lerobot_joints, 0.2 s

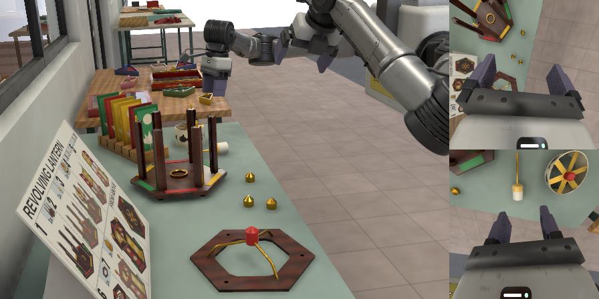R joints 76 43 -63 104 -101 101 35, 543 -213 197, 15 6 -99, 37 -93 0, 54. L joints 80 57 -44 128 -74 87 -19, 402 194 350, 23 -54 -81, -97 -4 -24, 94. Torso joints 224. Base. Camera 744 1251 548, -14 -93 -35, -99 17 -3
{"right_j1.pos": 76.2, "right_j2.pos": 43.0, "right_j3.pos": -63.4, "right_j4.pos": 104.4, "right_j5.pos": -101.3, "right_j6.pos": 101.3, "right_j7.pos": 34.8, "right_grip.pos": 57, "left_j1.pos": 79.8, "left_j2.pos": 56.9, "left_j3.pos": -43.6, "left_j4.pos": 127.5, "left_j5.pos": -73.6, "left_j6.pos": 87.4, "left_j7.pos": -18.7, "left_grip.pos": 100, "t1.pos": 223.9, "forward.pos": 0.0, "left.pos": 0.0, "turn_left.pos": 0.0}

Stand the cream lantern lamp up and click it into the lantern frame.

{"right_j1.pos": 73.2, "right_j2.pos": 39.3, "right_j3.pos": -67.5, "right_j4.pos": 100.4, "right_j5.pos": -103.4, "right_j6.pos": 101.0, "right_j7.pos": 42.3, "right_grip.pos": 57, "left_j1.pos": 79.7, "left_j2.pos": 57.0, "left_j3.pos": -43.6, "left_j4.pos": 127.6, "left_j5.pos": -73.6, "left_j6.pos": 87.3, "left_j7.pos": -18.7, "left_grip.pos": 100, "t1.pos": 224.4, "forward.pos": 0.0, "left.pos": 0.0, "turn_left.pos": 0.0}
